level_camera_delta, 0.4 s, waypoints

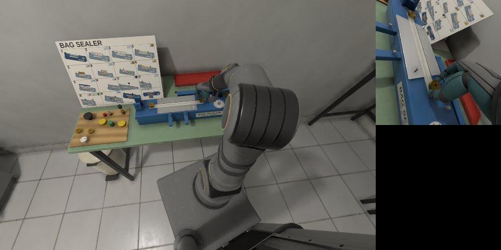R 63 506 469, -1 100 0, -70 -1 71, 9, tips 12 24 104, 13 56 105, 6 37 53. Base. Head -25 57. Camera 1374, 0 84 54, 100 0 0

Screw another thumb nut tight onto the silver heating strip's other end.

R500500499500555501491t502509498i502491498m500500500 B500500500
